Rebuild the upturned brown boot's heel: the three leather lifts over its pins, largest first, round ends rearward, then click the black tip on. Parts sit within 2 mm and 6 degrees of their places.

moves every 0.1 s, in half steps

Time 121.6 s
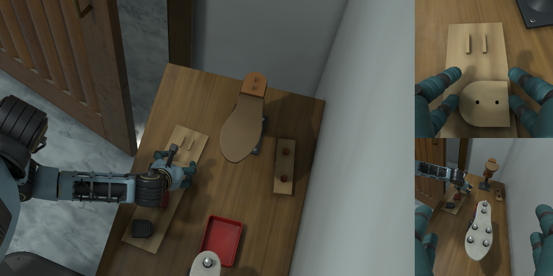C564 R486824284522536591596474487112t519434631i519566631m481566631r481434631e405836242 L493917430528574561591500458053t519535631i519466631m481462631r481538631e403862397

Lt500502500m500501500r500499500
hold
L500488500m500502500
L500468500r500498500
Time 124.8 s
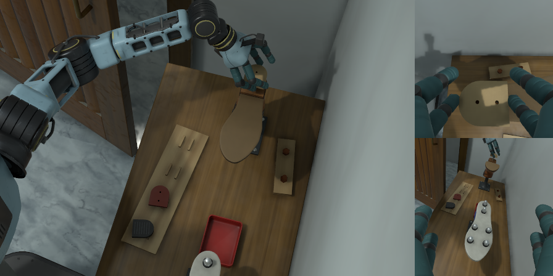C564 R486824284522536591596474487112t519434631i519566631m481566631r481434631e405836242 L543856465565574484476500403056t519536631i519464631m481463632r481537631e435830454

Lm500505500
hold
hold
L494496497m500505499
L495496495r500495500
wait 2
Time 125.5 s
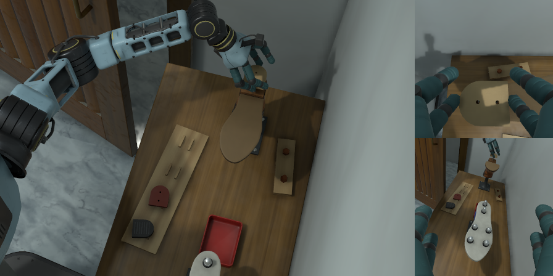C564 R486824284522536591596474487112t519434631i519566631m481566631r481434631e405836242 L543855465565574484476500403056t519536631i519464631m481464631r481537631e435831454

hold
L498502500
L500506498502500502500
L500510498
L498510498
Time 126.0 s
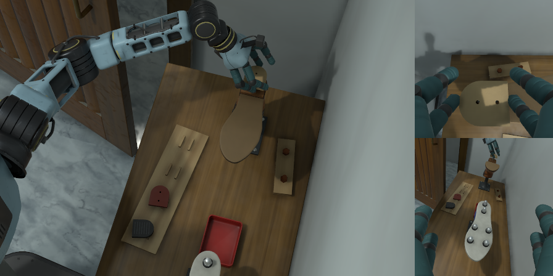C564 R486824284522536591596474487112t519434631i519566631m481566631r481434631e405836242 L543856465564575484476500403056t519536631i519464631m481464631r481537631e435831454

L498510498
L496510497
L496514497
L496518499m500504499
